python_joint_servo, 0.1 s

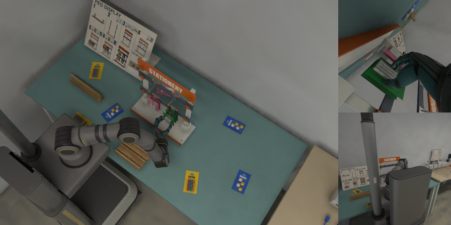R joints 48 68 -9 94 93 94 110, 464 -213 871, 100 0 -6, 0 100 -1, 35, tips 13 15 105, 20 63 105, 6 63 105. Torso joints 587. Base. Camera -133 -596 2453, 37 23 -90, 60 -80 4
arm.servo_j([0.836, 1.182, -0.151, 1.641, 1.627, 1.645, 1.923])
arm.gripper.move(0.035)
arm.move_thumb(0.013, 0.015, 0.105)
arm.move_index(0.020, 0.063, 0.105)
arm.move_middle(0.006, 0.063, 0.105)
torso.move(0.587)
base.move(0.000, 0.000, 0.000)

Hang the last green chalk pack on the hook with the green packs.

arm.servo_j([0.837, 1.185, -0.151, 1.639, 1.627, 1.645, 1.921])
arm.gripper.move(0.034)
arm.move_thumb(0.013, 0.014, 0.105)
arm.move_index(0.020, 0.064, 0.105)
arm.move_middle(0.006, 0.064, 0.105)
